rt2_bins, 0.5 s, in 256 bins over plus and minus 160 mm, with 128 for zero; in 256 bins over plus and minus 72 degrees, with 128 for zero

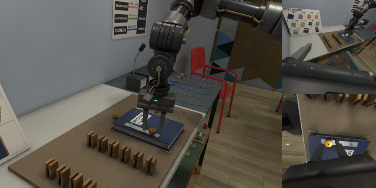R 488 -151 65, 1 0 -100, 100 3 1, 40. L 357 378 308, 62 -70 -37, -77 -64 -6, 110. Base. Camera 448 435 419, 14 -91 -38, -98 -19 9

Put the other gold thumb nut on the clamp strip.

0 149 114 144 134 123 98 162 128 128 128 128 128 128 0 128 128 128
